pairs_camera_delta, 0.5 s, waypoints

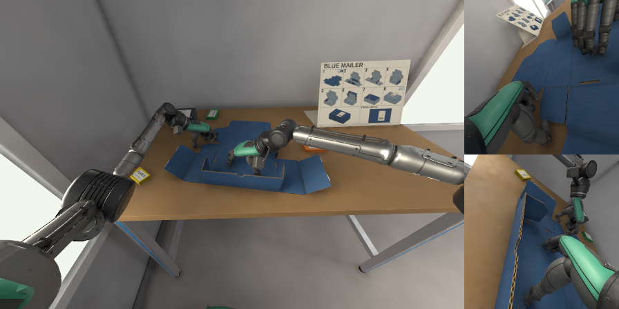R 42 53 562, 4 70 72, -84 -36 40, 96, tips 15 -14 122, 21 105 124, 4 105 125, -13 107 122, -28 104 102. L -113 -43 702, 15 71 69, -89 40 -22, 28, tips 16 -17 107, 16 -76 107, 6 -44 75, -10 -40 66, -21 -39 59. Base. Camera 419, -3 -76 -65

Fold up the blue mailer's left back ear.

R: position x=+3 y=+18 z=+14 rotation rx=-0.8 ry=-0.3 rz=+0.3 grip=-7 thumb thumb_x=+5 thumb_y=+15 thumb_z=+4 middle middle_x=+1 middle_y=+2 middle_z=+0 ring ring_x=+0 ring_y=-1 ring_z=+0 little little_x=+0 little_y=+0 little_z=+0 | L: position x=+3 y=-8 z=-4 rotation rx=-0.2 ry=+0.0 rz=-0.3 grip=-3 thumb thumb_x=+4 thumb_y=-3 thumb_z=-1 index index_x=+0 index_y=+0 index_z=+0 middle middle_x=+0 middle_y=+1 middle_z=-1 ring ring_x=+0 ring_y=+0 ring_z=-1 little little_x=+0 little_y=+0 little_z=+0 | base forward=+0 left=+0 turn_left=+0.0
